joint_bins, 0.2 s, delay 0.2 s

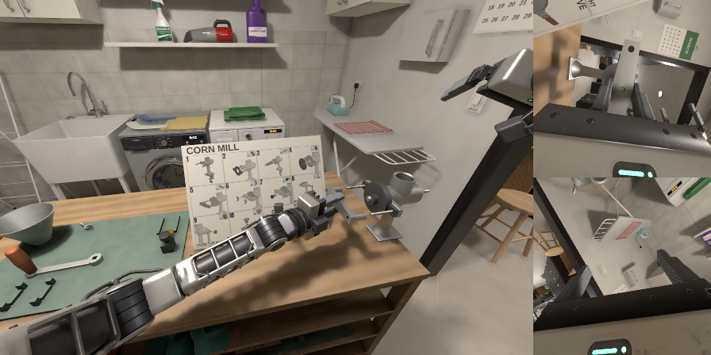R joints 69 38 -26 103 37 -91 51, 597 -269 1264, 88 0 -47, 18 93 33, 110. L joints 37 17 -52 86 18 -8 -70, 583 -58 1010, 71 -71 0, 0 0 100, 31. Torso joints 458. Base. Head 14 32. Camera 127 22 1354, 82 20 -53, 24 -97 0

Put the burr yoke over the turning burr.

128 128 128 128 128 128 128 255 129 125 128 125 127 128 128 0 128 128 128 128 128 128
